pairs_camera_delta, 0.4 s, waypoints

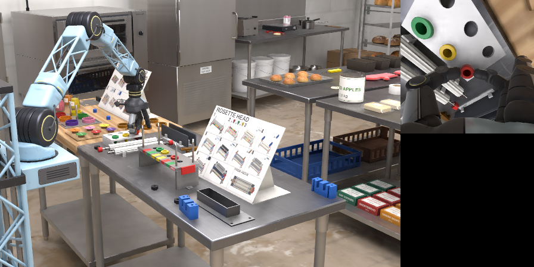R -310 -7 2757, 0 96 29, 21 -28 94, 25, tips 0 -25 157, 30 109 169, 0 23 159, -30 112 168. Base. Camera 841, 0 -96 -29

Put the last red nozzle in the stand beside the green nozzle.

position x=+19 y=-38 z=-38 rotation rx=-0.4 ry=+3.1 rz=+0.8 grip=-15 thumb thumb_x=+0 thumb_y=+15 thumb_z=-7 index index_x=+0 index_y=-8 index_z=+4 middle middle_x=+0 middle_y=-24 middle_z=-12 ring ring_x=+0 ring_y=-5 ring_z=+3
